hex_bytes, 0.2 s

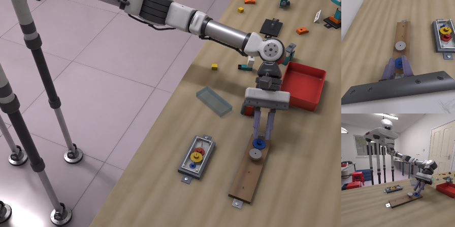R 249 789 628, -13 66 -74, -99 0 17, 21. Camera 835, 0 75 67, 100 -1 0

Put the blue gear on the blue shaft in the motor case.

7C47F586E800800800D01
